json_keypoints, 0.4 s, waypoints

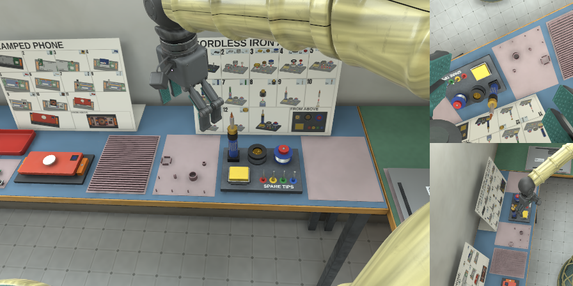R 564 104 305, -1 0 -100, 26 97 0, 112. Camera 181 -227 755, 54 39 -74, 52 -85 -7
{"arm": {"points": [565.4, 103.2, 425.1, 547.5, 39.8, 305.0, 581.4, 167.3, 305.2]}}

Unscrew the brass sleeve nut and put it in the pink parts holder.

{"arm": {"points": [609.4, 97.0, 401.0, 568.8, 45.2, 280.9, 648.9, 150.1, 281.1]}}
